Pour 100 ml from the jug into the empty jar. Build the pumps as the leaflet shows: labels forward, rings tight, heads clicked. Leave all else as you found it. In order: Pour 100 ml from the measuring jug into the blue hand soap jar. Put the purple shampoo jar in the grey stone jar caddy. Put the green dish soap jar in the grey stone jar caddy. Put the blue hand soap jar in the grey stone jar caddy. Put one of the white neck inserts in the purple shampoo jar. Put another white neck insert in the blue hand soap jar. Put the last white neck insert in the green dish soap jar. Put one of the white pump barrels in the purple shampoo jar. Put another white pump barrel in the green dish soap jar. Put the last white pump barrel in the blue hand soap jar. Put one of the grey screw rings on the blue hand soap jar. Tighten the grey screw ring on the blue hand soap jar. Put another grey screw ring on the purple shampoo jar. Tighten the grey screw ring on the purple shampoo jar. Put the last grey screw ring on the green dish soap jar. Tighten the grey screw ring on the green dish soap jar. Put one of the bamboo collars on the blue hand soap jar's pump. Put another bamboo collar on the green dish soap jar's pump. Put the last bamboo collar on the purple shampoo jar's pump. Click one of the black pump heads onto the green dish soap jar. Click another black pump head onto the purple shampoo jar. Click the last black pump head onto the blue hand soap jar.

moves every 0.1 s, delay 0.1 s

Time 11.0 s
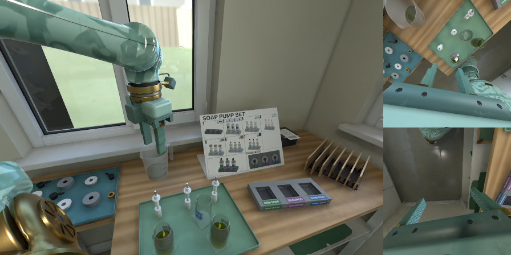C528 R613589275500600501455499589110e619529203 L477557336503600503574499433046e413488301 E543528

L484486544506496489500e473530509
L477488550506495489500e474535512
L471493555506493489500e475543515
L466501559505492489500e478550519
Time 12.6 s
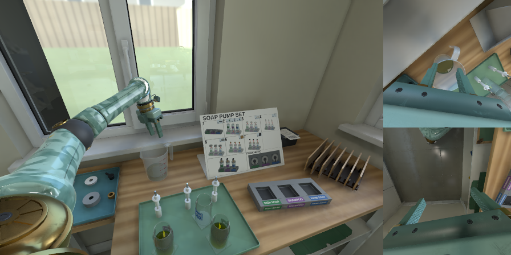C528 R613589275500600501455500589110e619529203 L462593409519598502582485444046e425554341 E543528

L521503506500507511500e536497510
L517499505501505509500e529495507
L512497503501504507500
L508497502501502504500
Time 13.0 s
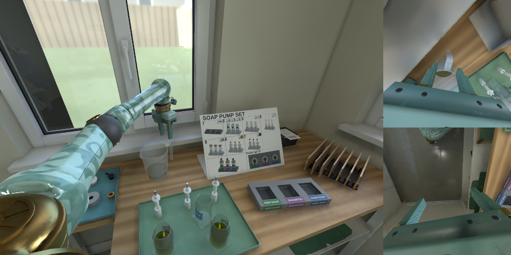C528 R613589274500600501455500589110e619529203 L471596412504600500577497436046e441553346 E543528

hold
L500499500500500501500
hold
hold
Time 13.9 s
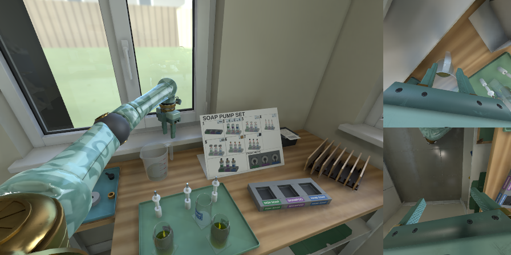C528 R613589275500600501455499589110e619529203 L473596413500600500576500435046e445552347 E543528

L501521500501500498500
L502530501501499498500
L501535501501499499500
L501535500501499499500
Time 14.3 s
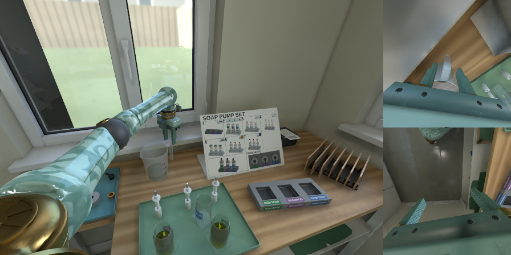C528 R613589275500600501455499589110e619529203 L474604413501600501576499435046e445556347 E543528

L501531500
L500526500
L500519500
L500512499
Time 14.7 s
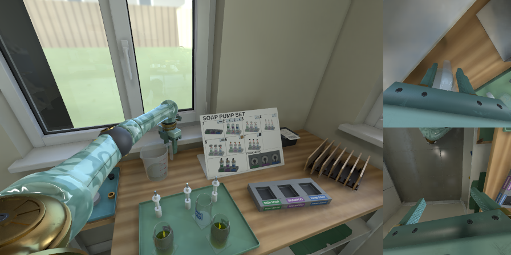C528 R613589275500600501455499589110e619529203 L474619414502600501577499436046e446562346 E543528

L500505499
hold
L500499500
hold
L500499500500500500460
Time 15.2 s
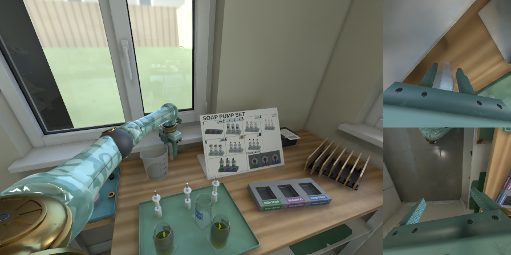C528 R613589275500600501455499589110e619529203 L474621414502600501577499436046e446563345 E543528

L500499500500500500460
L499499499500500500469
hold
hold
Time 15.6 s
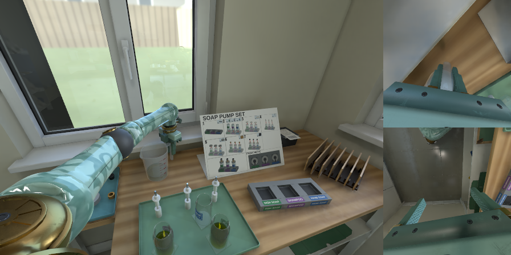C528 R613589275500600501455499589110e619529203 L474621414502600501577499436022e446563345 E543528

hold
L500493500
L500485500
L499471499
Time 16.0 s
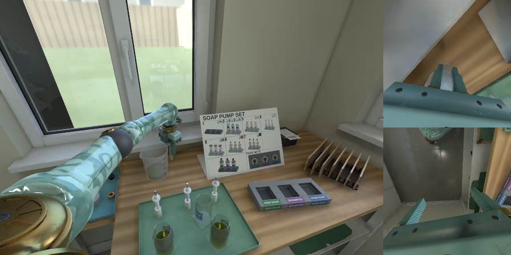C528 R613589274500600501455499589110e619529203 L474621414503600502577499436022e446563345 E543528

L499460498
L499455499
L500455499
L501455499
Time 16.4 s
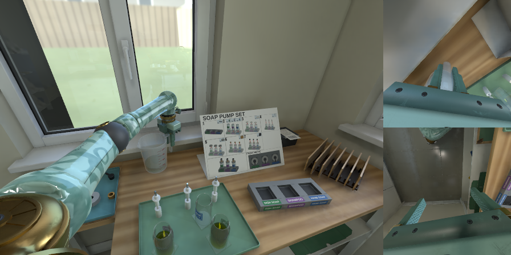C528 R613589275500600501455499589110e619529203 L474606413503600502577499436022e444558346 E543528

L503456497500501500500
L512462491500503499500
L522470484501506498500
L534480477502508497500
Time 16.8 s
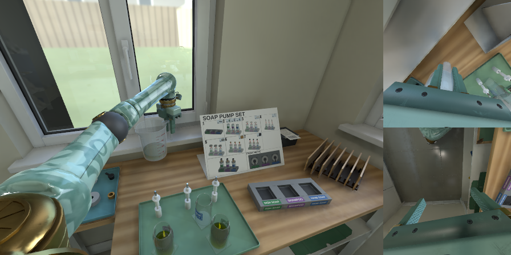C528 R613589275500600501455500589110e619529203 L475590413503600502576499435022e444551347 E543528

L541489472501510496500e496499499
L545495468501511495500
L546496467501511495500
L546497466501512496500
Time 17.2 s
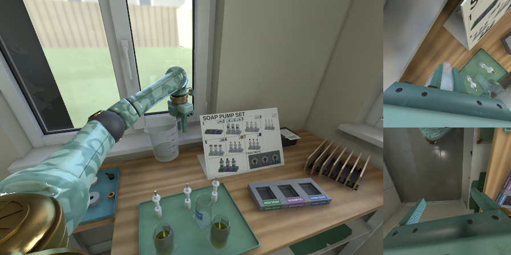C528 R613589275500600501455500589110e619529203 L490583403509600505567498426022e442551347 E543528

L546496465501512496500
L545496464501512496500
L544496464501511495500
L544497463502512495500
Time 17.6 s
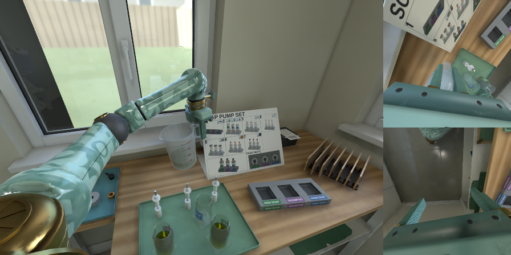C528 R613590275500600501455500589110e619529203 L510582389516598506554496416022e445553347 E543528

L543496462502512496500
L542496461501512496500
L542495461501512496500
L540496461502512496500
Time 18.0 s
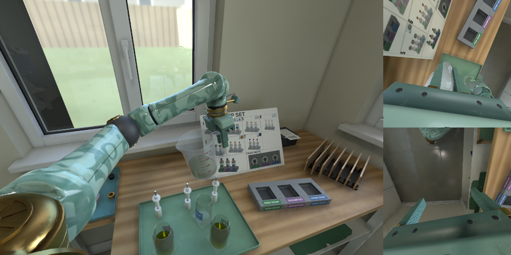C528 R613590275500600501455500589110e619529203 L531580372526596506536496407022e453555347 E543528

L540496460502512495500e528508497
L539496460502512495500
L539495460502512495500
L535496461502511492500
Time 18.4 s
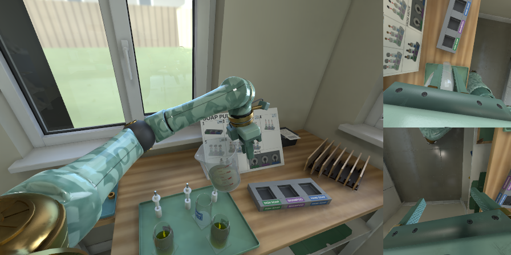C528 R614590275500600501455500589110e619529203 L546580357533594504521497402022e465558346 E543528

L529496466502509488500
L515495476502507485500
L503495485501504482500
L494497493500502482500
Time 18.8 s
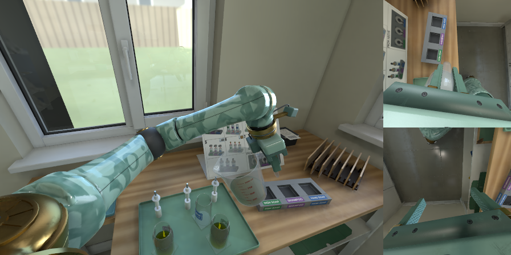C528 R613590275500600501455499589110e619529203 L561578342549587503505500400022e470563345 E543528

L488497498500501483500e468528495
L485497500500500483500
L483498500500500483500
L481499500500500483500
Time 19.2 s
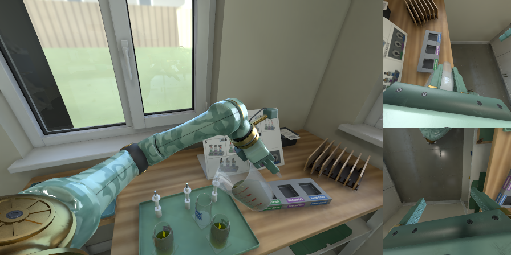C528 R613590274500600501455499589110e619529203 L557577340571570502503500400022e456576342 E543528

L479500499500500483500
L482500499501500486500
L487500499501500491500
L493500499500500496500
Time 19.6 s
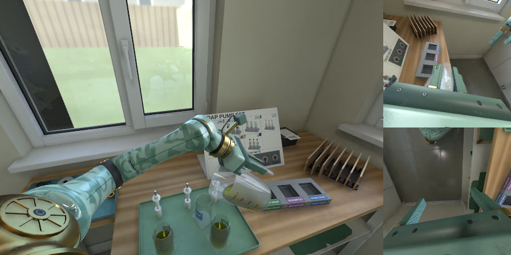C528 R614589275500600501455499589110e620529203 L550577340587550503503501400022e439585335 E543528

hold
hold
hold
hold
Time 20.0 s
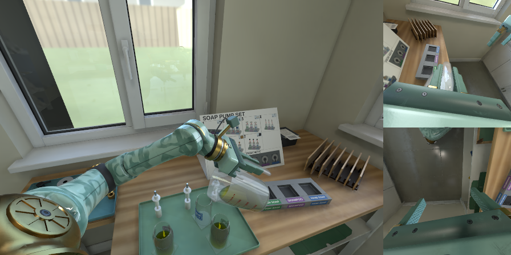C528 R613589275500600501455499589110e619529203 L548577340588547503503501400022e436586334 E543528

hold
hold
L497496500500500498500
L495493499500500495500
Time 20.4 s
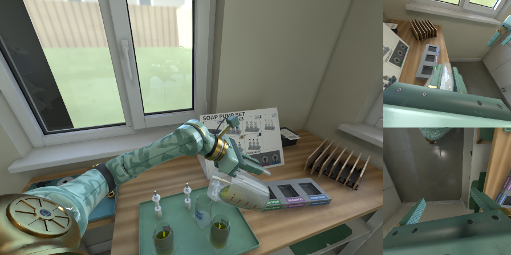C528 R613589275500600501455499589110e619529203 L548577340588547503503500400022e436586334 E543528

L494493499500500495500
L494494499500500495500
L495495499500500496500
L496496499500500497500
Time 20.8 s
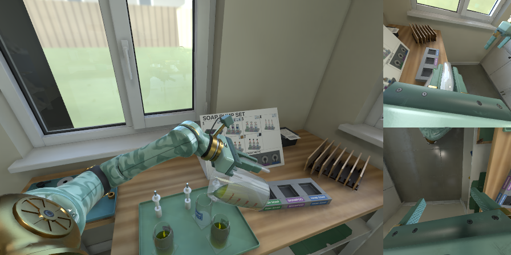C528 R613589275500600501455499589110e619529203 L546575339592540503503500400022e432587332 E543528

L496496499501500497500
L496496499501500497500
L496496500500500497500
L497496500
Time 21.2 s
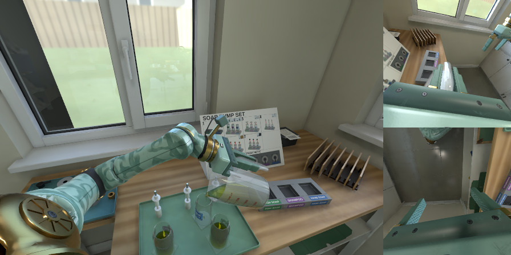C528 R613589275500600501455499589110e619529203 L544573339593536503503501400022e429587330 E543528

L498497499500500498500
hold
L499498499
L498498500
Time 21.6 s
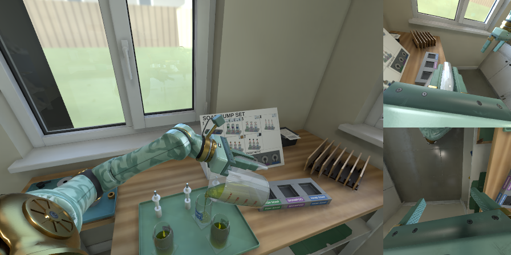C528 R613589275500600501455499589110e619529203 L543573339594533503503501400022e428588330 E543528

L498498500500500499500
hold
L499499499
L499498499500500499500
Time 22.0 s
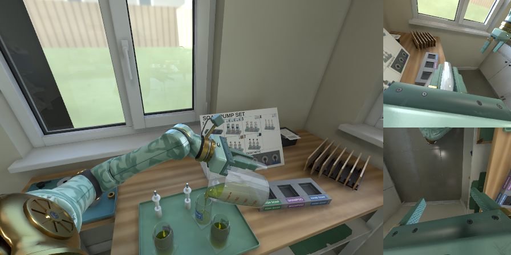C528 R613589275500600501455499589110e619529203 L543572339595532503503500400022e427588329 E543528

L498498499
Le500504498
L499498499501500499500
L499498499
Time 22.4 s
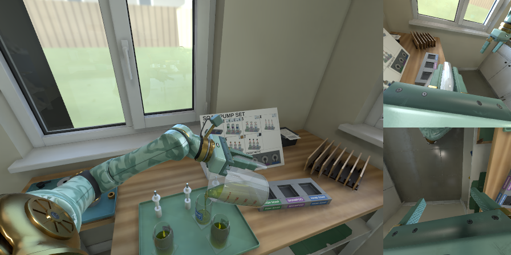C528 R613589275500600501455499589110e619529203 L543572339595532503503500400022e427588329 E543528

L499498499500500499500
L498498499
L498498500500500499500
hold
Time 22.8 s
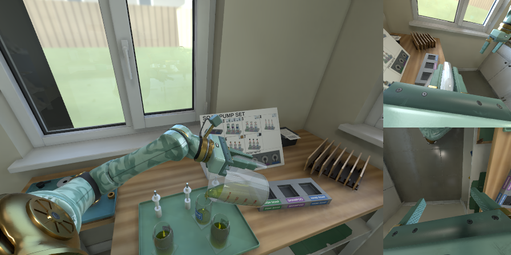C528 R613589274500600501455499589110e619529203 L542572339595531503503501400022e427589328 E543528

L499498499500500499500
L499498499
L499498499500500499500
hold
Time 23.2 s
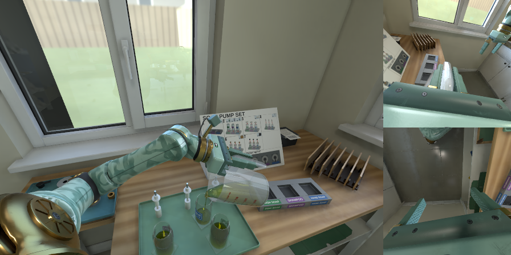C528 R613589274500600501455499589110e619529203 L542571339596529503503501400022e426589328 E543528

L498499499500500499500
hold
L499498499
hold
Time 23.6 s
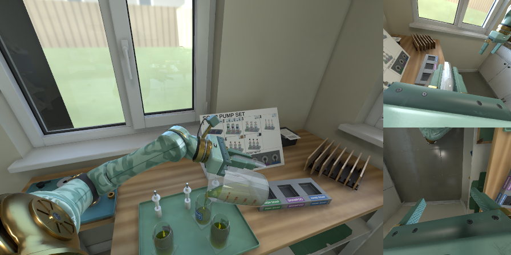C528 R613589274500600501455499589110e619529203 L541571339596528503503501400022e425589327 E543528

hold
hold
hold
hold
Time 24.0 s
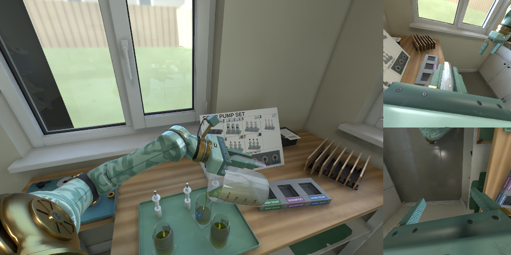C528 R613589274500600501455499589110e619529203 L542571339596528503503501400022e425589327 E543528

hold
hold
hold
hold
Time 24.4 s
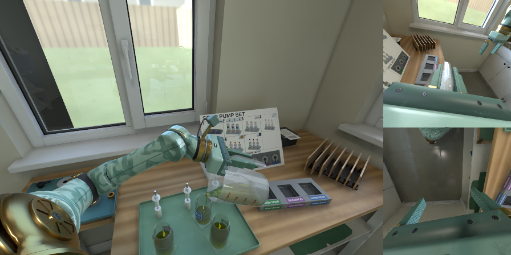C528 R613589274500600501455499589110e619529203 L542571339596528503503501400022e425589327 E543528

hold
L499499500500500499500
L498498500
L498498499500500499500
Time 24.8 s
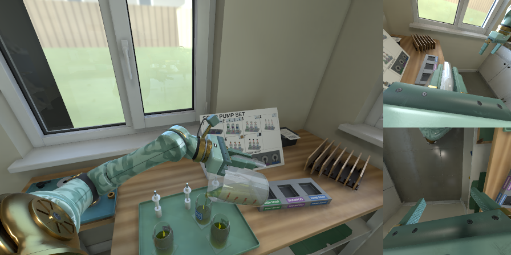C528 R613589274500600501455499589110e619529203 L541571339596528503503501400022e425589327 E543528

L498498499500500499500
hold
L499498500500500499500
L499498499
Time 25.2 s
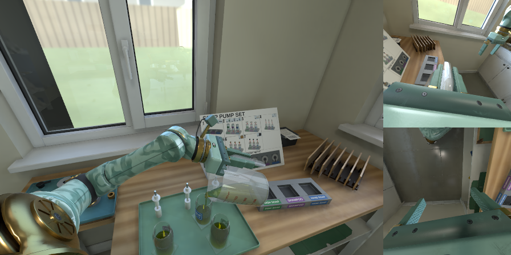C528 R613589274500600501455499589110e619529203 L541571339596527503503501400022e425589327 E543528

L498498499500500499500
hold
L499498500500500499500
L499498500
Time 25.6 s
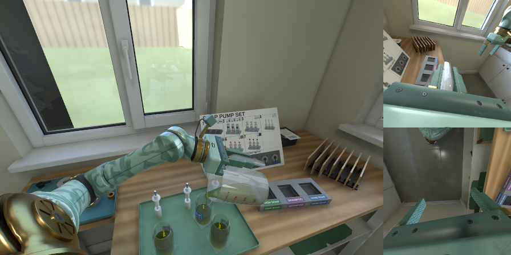C528 R613589274500600501455499589110e619529203 L540570339597526503503500400022e424589326 E543528

L498499499500500499500
L498499499
L499499499501500499500
hold
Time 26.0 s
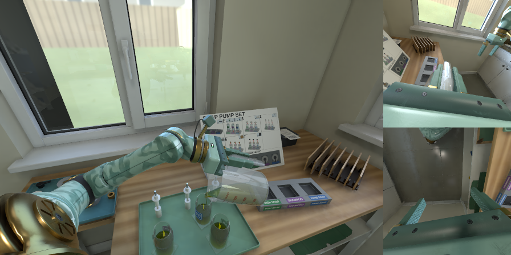C528 R613589274500600501455499589110e619529203 L540570339597525503503500400022e423590326 E543528

hold
hold
hold
hold
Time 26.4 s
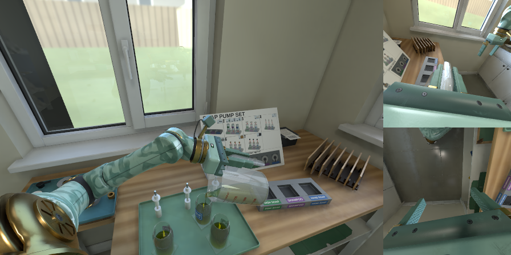C528 R613589274500600501455499589110e619529203 L540570339597524503503501400022e423590326 E543528

hold
hold
hold
hold
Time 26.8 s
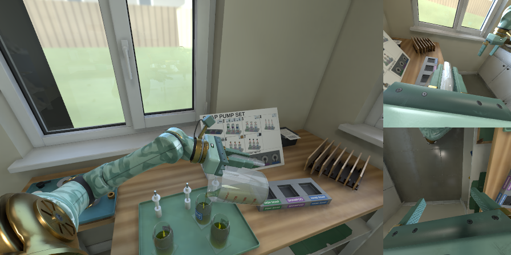C528 R613589274500600501455499589110e619529203 L540570339597524503503501400022e423590326 E543528

L504502500499500503500
L509506500499500508500
L515512500500500514500
L519517500500500517500
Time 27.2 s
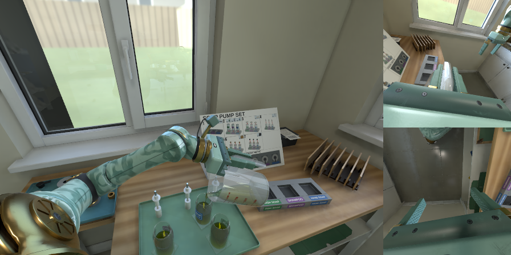C528 R613589274500600501455499589110e619529203 L542572339595530503503500400022e426589328 E543528

L520518500500500519500
L518516499500500519500
L518508499500500519500
L519499500500500519500
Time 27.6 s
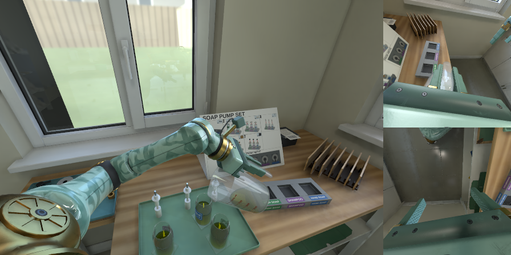C528 R613589274500600501455500589110e619529203 L550579339584555503503500400022e441584336 E543528

L519494500500500520500
L518494500500500521500
L514495502500499521500
L508496506500498521500
